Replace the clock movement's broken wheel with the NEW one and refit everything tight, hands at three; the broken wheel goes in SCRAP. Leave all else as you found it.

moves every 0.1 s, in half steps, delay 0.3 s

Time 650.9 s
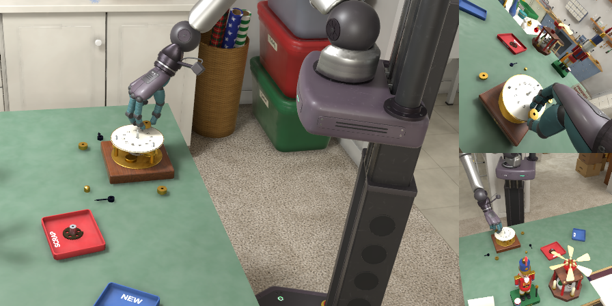C532 R471716627501600500418501443024t515527624i523566625m506567625r490542557l478541551e544599673

Rt500501500r500501503l500500502
R500498500r500500502l500500502
R500498500501492501500
R500500500500458500500r500500502e535574541
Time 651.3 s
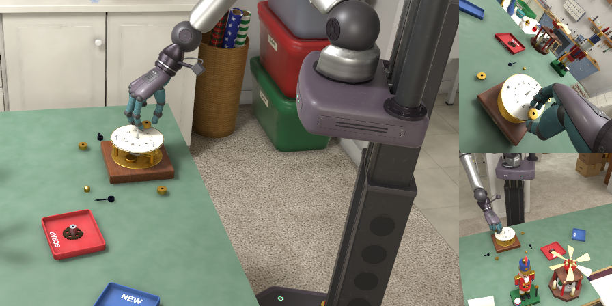C532 R471716627500600500418500443029t515525624i524569625m506569625r490541563l478540556e545599673

R501500501500416500500r500500502l501500501
R500498506500384500500l501500501
R500496506500368500500r500499501
R500498503500362500500l500500501
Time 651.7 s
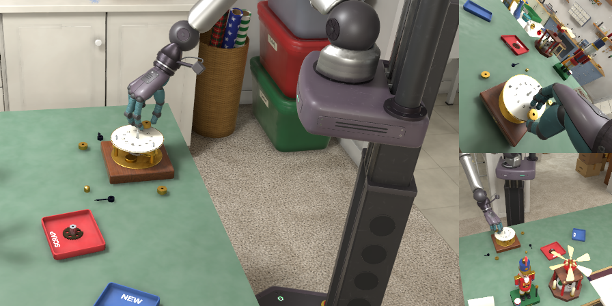C532 R470716627500600500426500433029t515525624i524569625m506569625r490541565l478540558e546602675

R500498497500360500500
R500498497499358499500
R501498496499358499500
R501498496500358497500
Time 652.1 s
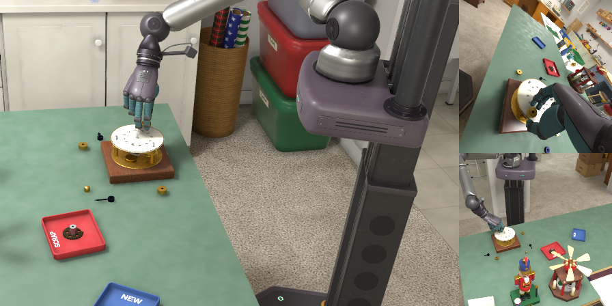C532 R470716628499600501503501400029t515525624i524569625m506569625r490540566l478539559e543628678

R501498496501358499500e395484413
R500496494503358500500
R498496496503358500500
R498496496503358500500
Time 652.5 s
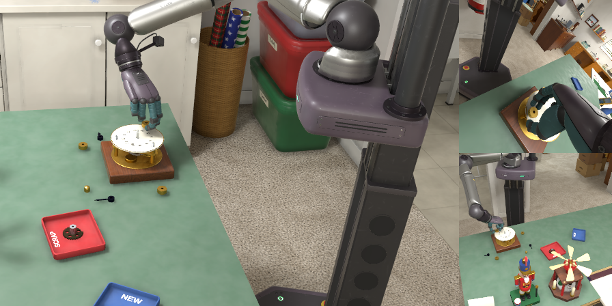C532 R470716628500600499576500435029t515525624i524569625m506569625r490540566l478540559e524630666

R500498497501358499500
R500496497501358499500
R501498499503360500500
R501498499501360501500
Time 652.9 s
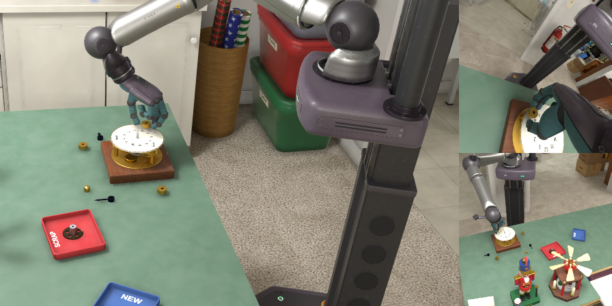C532 R470716627499600499600501503029t515525624i524569625m506569625r490540566l478540559e515626657

R503498497501360501500e507444496
R503498497500360500500
R504498498501360499500
R503498500500360500500e538442524
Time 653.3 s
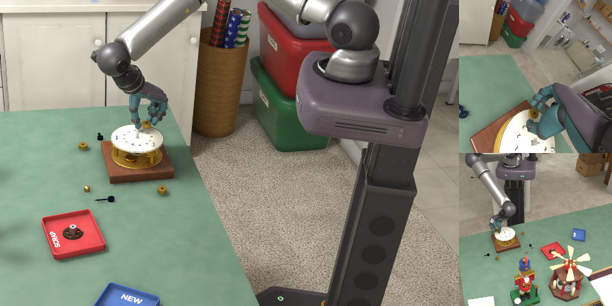C532 R470716627500600500556501583029t515525624i524569625m506569625r490540566l478540559e512616651

R504498498500360500500
R504498501500360500500e561446543
R506498500500360500500
R504498501499360501500e580452553
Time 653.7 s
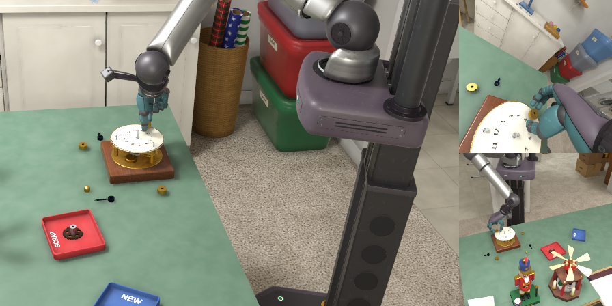C532 R470716627500600500487500599029t515525624i524569625m506569625r490540566l478540559e515608652

R503498500499360501500
R503498500499360501500e581468548
R501498501499360501500
R502498504499360501500
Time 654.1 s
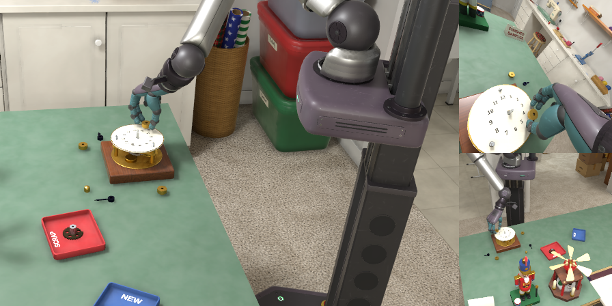C532 R470716627501600500412500548029t515525624i524569625m506569625r490540566l478540559e530597662

R503498506499360501500
R503498506499360501500
R502500507500360500500t500502500i500498500m501498500e493536513
R500498506499360499500t500504500i500496500m501496500
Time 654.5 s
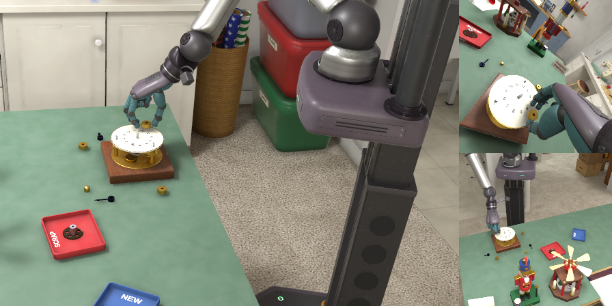C532 R470716627500600501406500467029t515525624i524569625m506569625r490540566l478540559e539593667

R499498504499364499500
R497498503499398499500t500503500i500496500m500496500
R497498503t500503500i500496500m500496500
Rt500503500i500496500
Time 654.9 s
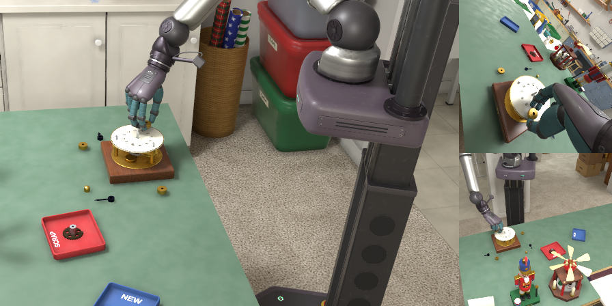C532 R471716627500600501462501408022t515528624i524565625m507566625r490540566l478540559e537600668

Rt500503500i500501500m500496500
R500498500500500500500t499500500i499499500m499500500
Rt500508498i499495499m499497499r500500498l501500499
R500498500500502500500t501512497i499492498m500495498r500500497l501500497
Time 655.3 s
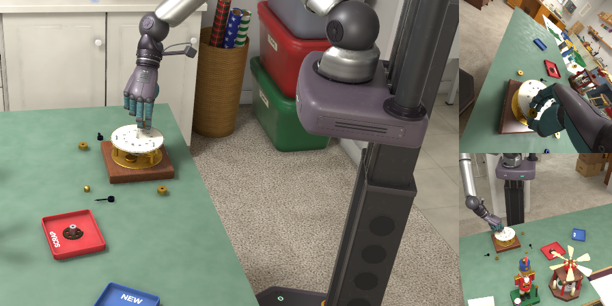C532 R471716628500600500485500401018t515530624i524563625m507563625r490540566l478540559e533603667

R500498500500538500500
R501498499499584501500t501512496i499492497m500495498r500500497
R503498497499620501500t501514496i498491498m500494498r500500497l501500498
R503498497499636501500l501500498
R500498497500640500500t502515496i498491498r500500497l500500498
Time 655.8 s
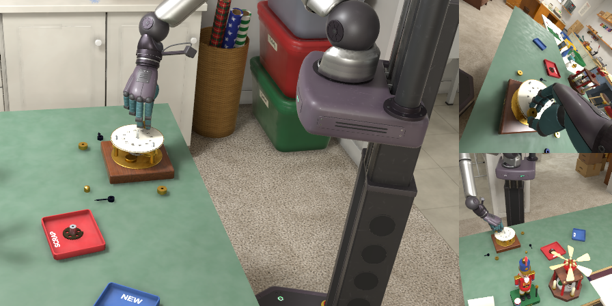C532 R470716628500600500475500403015t515532624i524562625m506561625r490540563l479540557e536601668

R500498497500642500500t503518494i499491497m499494497l500500498e497472483
R500498497501642501500t504521493i499491497m499493497r500501497l500500498
R501498499503640500500t504523492l500501498e455506475
R500498497503640500500i498491497r500501498l500501498
